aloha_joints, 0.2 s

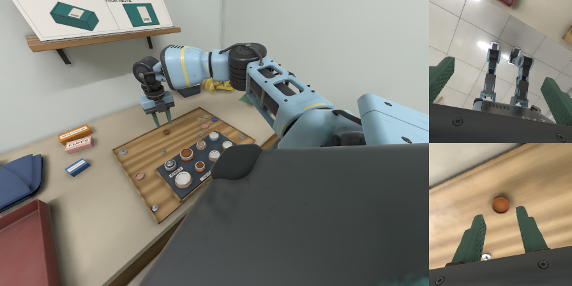R joints 133 48 -107 73 -80 83 -131, 611 -381 66, 0 1 -100, -42 -91 -1, 39. L joints 157 34 -78 115 130 -104 88, 345 123 320, 0 0 -100, 0 -100 0, 110. Torso joints 334. Base. Head -60 45. Camera 179 -70 436, 36 -61 -71, -86 -51 0
[2.732, 0.599, -1.369, 2.000, 2.269, -1.812, 1.543, 1.00, 2.317, 0.836, -1.864, 1.279, -1.397, 1.451, -2.289, 0.36, 0.334, 0.000, 0.000, 0.000, -1.039, 0.790]

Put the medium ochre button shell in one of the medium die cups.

[2.732, 0.599, -1.369, 2.000, 2.269, -1.812, 1.542, 1.00, 2.287, 0.835, -1.867, 1.280, -1.409, 1.423, -2.287, 0.36, 0.334, 0.000, 0.000, 0.000, -1.039, 0.788]
